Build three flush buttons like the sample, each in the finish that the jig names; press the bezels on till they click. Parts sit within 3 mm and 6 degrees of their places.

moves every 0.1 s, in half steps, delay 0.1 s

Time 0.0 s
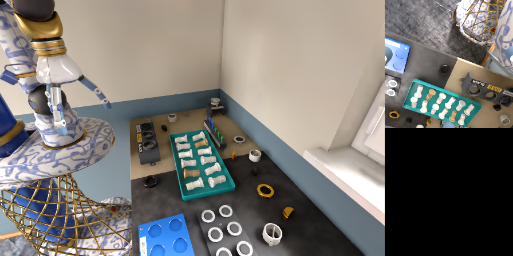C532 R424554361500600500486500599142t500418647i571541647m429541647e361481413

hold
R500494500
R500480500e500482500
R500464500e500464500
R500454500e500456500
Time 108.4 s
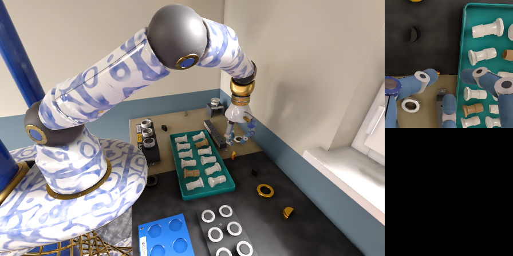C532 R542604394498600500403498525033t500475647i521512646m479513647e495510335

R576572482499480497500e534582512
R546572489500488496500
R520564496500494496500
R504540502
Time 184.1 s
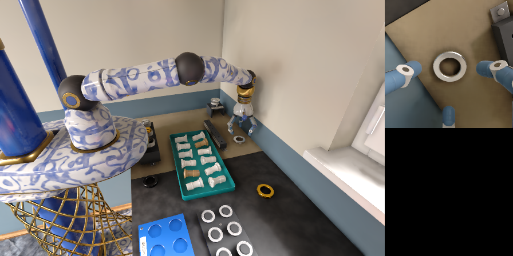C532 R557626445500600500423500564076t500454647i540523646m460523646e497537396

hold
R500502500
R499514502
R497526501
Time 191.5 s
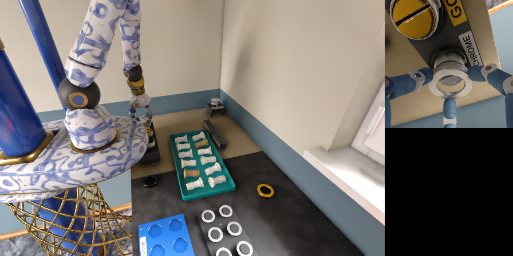C532 R440612461500598521423486563047t500470645i529517645m474517646e453479410

R500490500
R500478500
R501472498499500497500
R501470498
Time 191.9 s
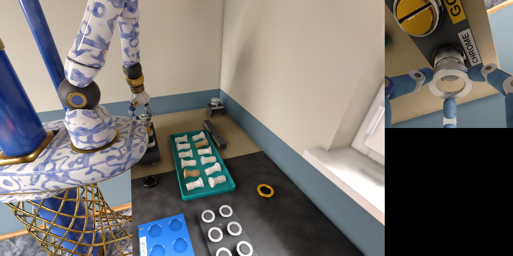C532 R440609461500598521423487563047t500470645i529517645m474517646e452478408

R500478500
R500488500
hold
R500498500
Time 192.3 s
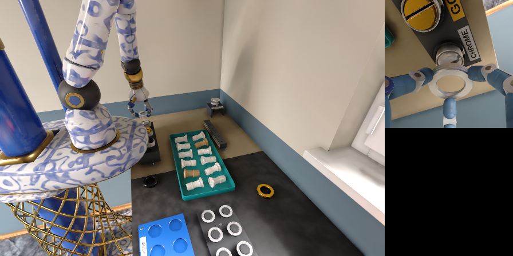C532 R440605461501598521423487563047t500470645i529517645m474517646e450476403

hold
hold
R499512502t501536480m542475464
R499522502
R499524502
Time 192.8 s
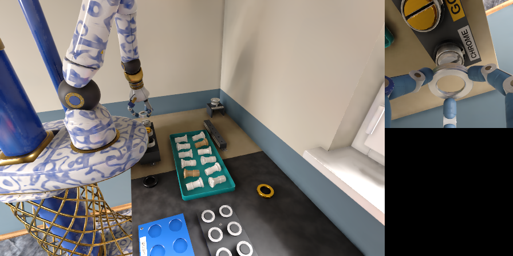C532 R440606461501598521423487563047t500470645i529517645m474517646e451476404

R498520499
R498516499
R500512500
R500508500t501536480i454469461
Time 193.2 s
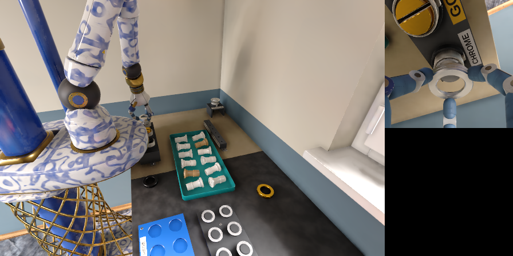C532 R440611462501598521423487563047t500470645i529517645m474517646e451478410

hold
hold
hold
R500490500
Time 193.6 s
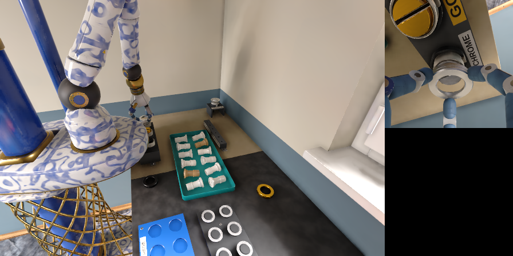C532 R440612462501598521423488563047t500470645i529517645m474517646e451478411

R501478498
R501472498
R501470498498500499500
R500478500
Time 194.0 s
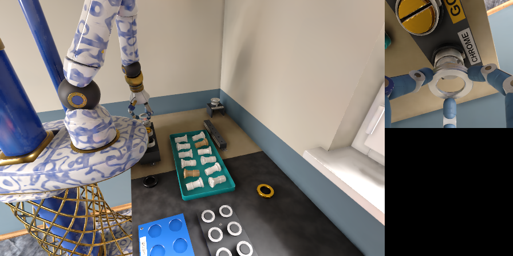C532 R440608461501598521423488563047t500470645i529517645m474517646e450477407

R500488500500500500500
Rt501536481m541475465
hold
hold
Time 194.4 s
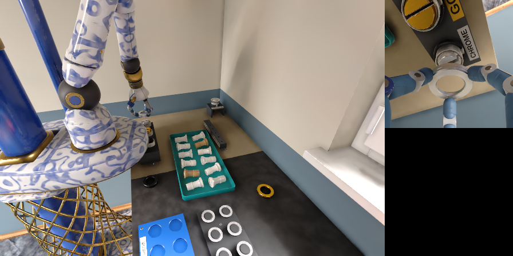C532 R440605461502598520423488563047t500470645i529517645m473516646e449476403

R500510500
R500522500
R499526502
R500522500
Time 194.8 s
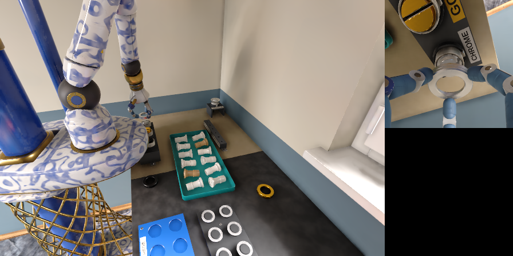C532 R440608462501598520423488563047t500470645i529517645m473516646e450476406

R498518499
R498514499
hold
hold
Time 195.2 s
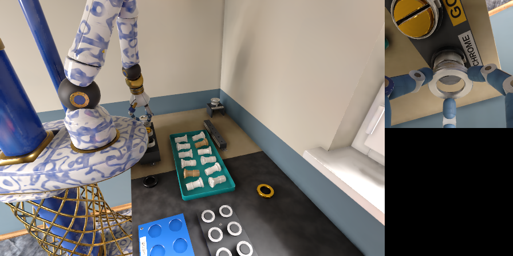C532 R440612461502598520423488563047t500470645i529517645m473516646e450478411

hold
R502490501
R502480501
R501472498
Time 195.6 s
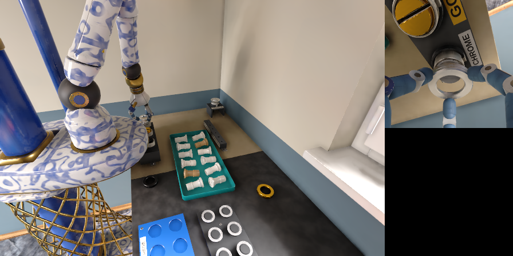C532 R440610462502598520423488563047t500470645i529517645m473516646e449478411

R501470498
R500478500
R500488500
R500494500
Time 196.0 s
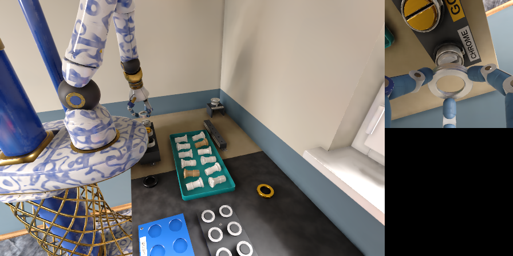C532 R440605461502598520423488563047t500470645i529517645m473516646e448475404

hold
hold
hold
R500504500500488500500
R502508501500472500500
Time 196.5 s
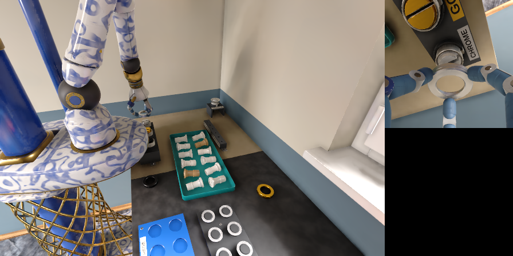C532 R440604461501598520423488563047t500470645i529517645m473516646e448475403

R504510502501454498500
R501514503499442497500
R501514503501446498500
R502510501500456500500
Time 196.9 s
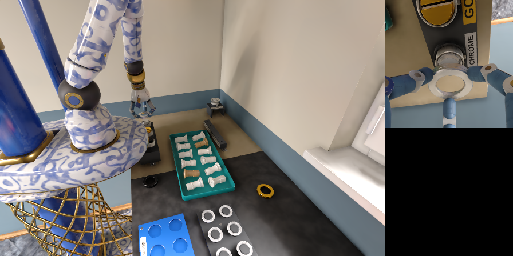C532 R440607462496598520407489535047t500470645i529517645m473516646e458480402

R500506500500474500500
R500502500500490500500
R500500500500496500500
R500500500
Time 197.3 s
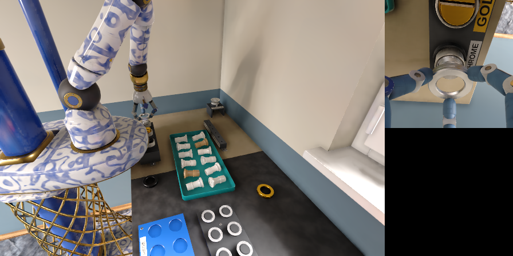C532 R441609462492598519402489514047t500470645i529517645m473516646e465485401

hold
Rt501537481i454468461m540476466
R500500500
R501512498
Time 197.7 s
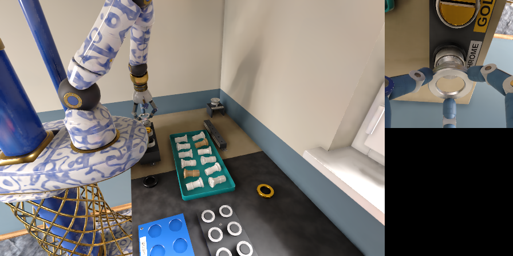C532 R440609462492598519402489514047t500470645i529517645m473516646e465485401

R501522498502500501500t501538480
R500526500
R500524500
R500518500
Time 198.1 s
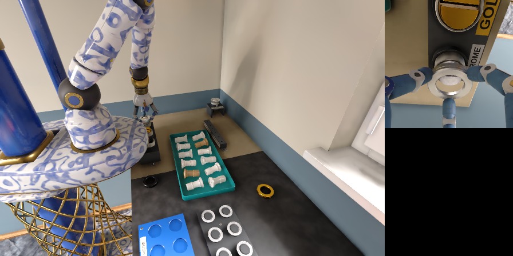C532 R441613462491598519402489514047t500470645i529516645m473516646e466486405

R500512500
R498506499
hold
Rt501537480i455469462
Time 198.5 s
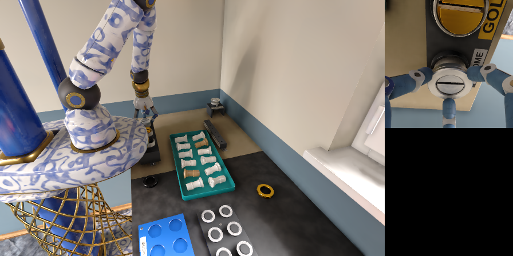C532 R441616462492598519402489514047t500470645i529516645m473516646e466487408

hold
R500502500t501538480
R500508500
R498514499501500498500t501537481
R497516501t501538480
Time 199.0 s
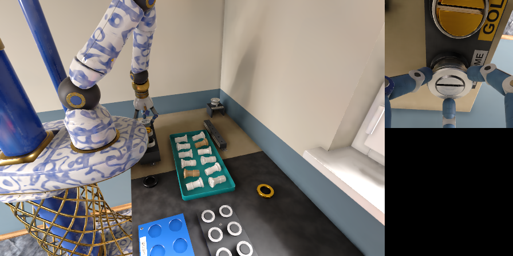C532 R441617462492598519402489514047t500470645i529516645m473516646e465487409

R499520502t500539477i455474465m544475465
R501524503
R499526502
R498530504
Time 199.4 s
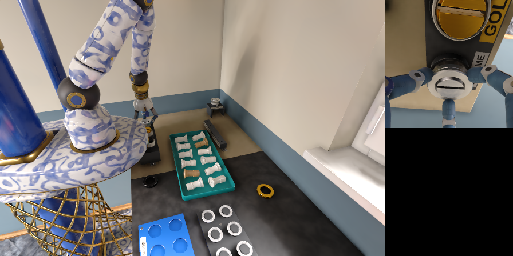C532 R441618461493597521401490513047t500470645i527518644m472516645e464486411

hold
R497530505
hold
R497520505
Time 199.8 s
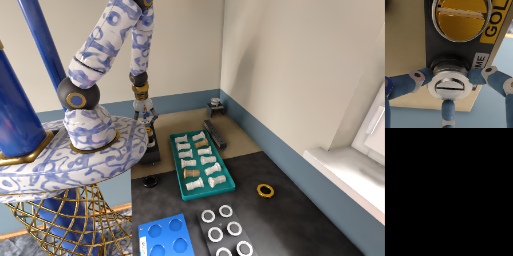C532 R441618461493597522401490513047t500470644i526519644m471516645e464486411

R497510505i457472468m545475466
R497502505
R497494505
R498490504
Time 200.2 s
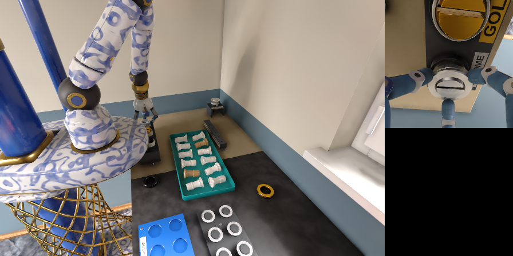C532 R441617461493598520401490513047t500470644i526519644m471515646e463486410

R498490504t500537479i457471466m545475464
hold
hold
hold
R499502502504500502500
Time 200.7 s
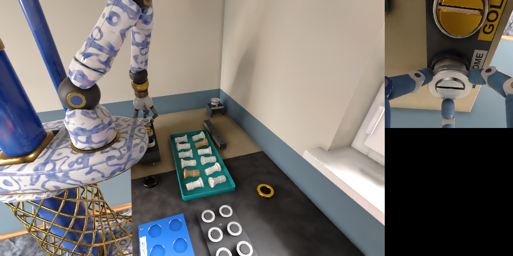C532 R441616461493598519401490514047t500470644i526519644m471515646e463486409

R497504501508500502500e482490509
R496504500e483492512
R496504503e495498506
Re501502503
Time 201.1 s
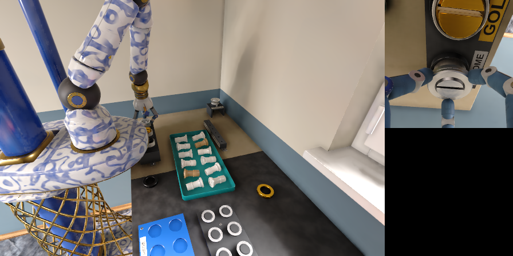C532 R441617461493597522401490514047t500470644i526519644m471515646e461484410

hold
hold
Rt500521492i475483488m527486486
R496500503501500503500t500500501i499500500m501500500
Rt500499500i500500501m499501500
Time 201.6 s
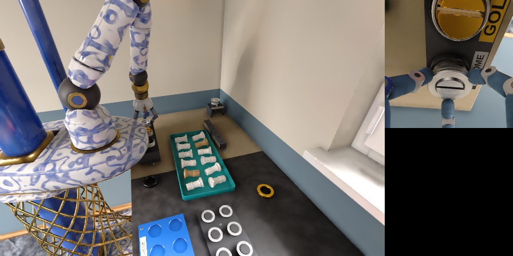C532 R441617461493597522401490514047t500470644i526519645m471515646e461485410

Rt500499499i501501500m498501500
Rt500499499i501501500m497502500
R499500502t500499499i501501499m496502500
Rt500494501i507502500m493504500
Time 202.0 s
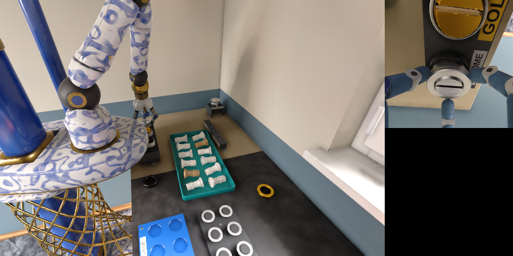C532 R440617461492597522402489514052t500466645i529520645m470516646e462485410

Rt500492501i508502501m494504500
Rt500491502i506501501m496504500
Rt500496501i503500501
Rt500500501
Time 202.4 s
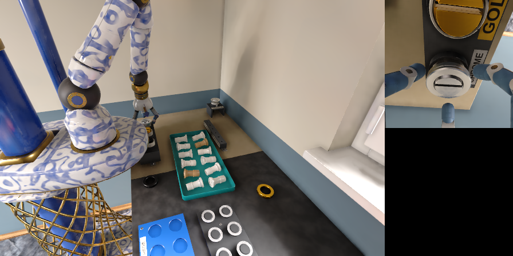C532 R440617462492597523402488513067t500458646i535522646m464520646e462485410

Rt500501500
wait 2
R500480500t500496500i504501500m496502500
R505460498
R529446487498506499500i503501500
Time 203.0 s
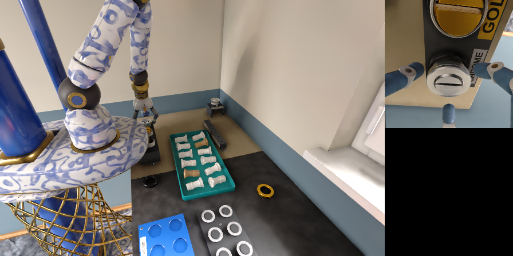C532 R440615462492597523402488513070t500457646i537522646m463521646e461484409

R554442475496512500500
R582460460495518502500
R603484448494522504500
R611496437494524504500
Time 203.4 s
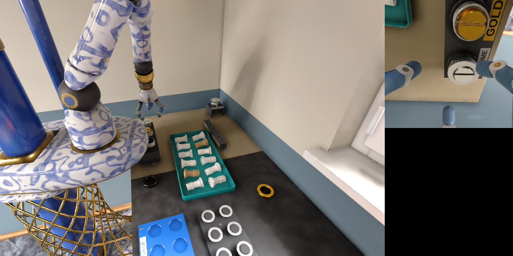C532 R451604457493598521403488522076t500454646i540523646m460523646e463482389

R606498430492524503500
R602498423492526503500
R603500421493526501500e502520432
R602500419491526500500e498518441
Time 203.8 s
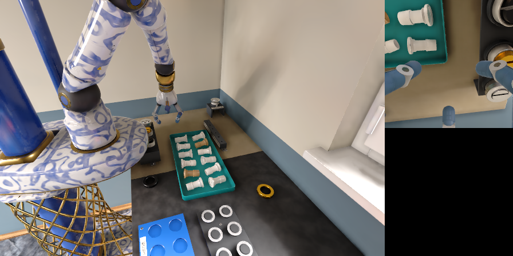C532 R475604441493598517409487539076t500454646i540523646m460523646e467487371

R599500417491526500500e497516452
R600500415492526498500e497518456
R599498417492526498500
R599498417491526500500
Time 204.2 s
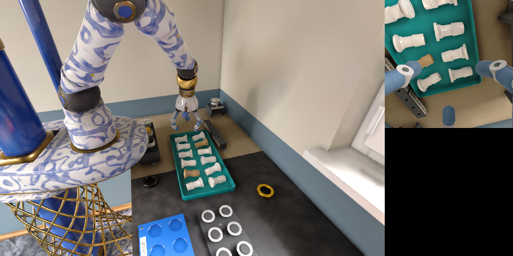C532 R496604423495599514418488557076t500454646i540523646m460523646e467492358

R600500415492526498500
R600500415492526498500
R600498415492528498500
R600500415493526496500
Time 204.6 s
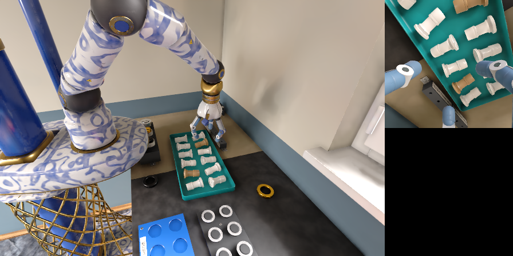C532 R518604405496599509431491572076t500454646i540523646m460523646e469497352

R599500417493526496500
R600500415492526498500e531544491
R600504415492526498500
R600518415493526496500
